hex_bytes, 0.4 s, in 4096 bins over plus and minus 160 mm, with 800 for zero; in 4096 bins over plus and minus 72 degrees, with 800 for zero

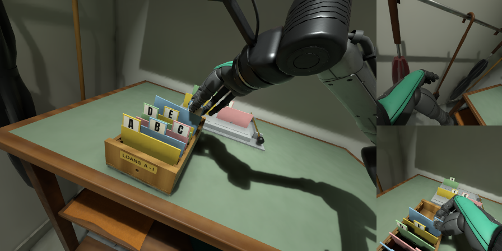R 45 122 305, -40 90 19, 21 -11 97, 0, tips 15 39 124, 21 53 126, 4 53 124, -12 48 122, -28 50 109. L -361 -36 -115, 25 63 73, 95 -1 -31, 96, tips 15 12 123, 21 -106 124, 4 -106 125, -13 -107 122, -28 -104 102. Base. Head -33 9. Camera 257, 13 50 85, 97 -24 0

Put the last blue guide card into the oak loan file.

7EC7FF8818067CD7FCFFF800800800800800800800800800800800800800800800800800800800800800000800800800800800800800800800800800800800800800800800800800800
